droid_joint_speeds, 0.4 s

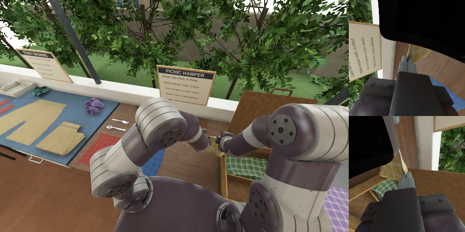R joints -11 11 10 145 15 -29 -95, 423 -150 296, 67 0 -74, 74 0 67, 2. L joints -46 4 37 111 80 -29 -132, 419 -25 293, 67 -1 -74, -74 -1 -67, 5. Torso joints 804. Base. Head 15 48. Camera 18 20 878, 64 17 -74, 26 -97 0

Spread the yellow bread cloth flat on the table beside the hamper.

[0.01, 0.05, 0.03, -0.05, -0.21, -0.01, 0.12, 1.00, 0.22, -0.28, 0.32, -0.04, -0.47, 0.29, 0.43, 0.93, 0.000, 0.000, 0.000, 0.000, 0.00, 0.00]
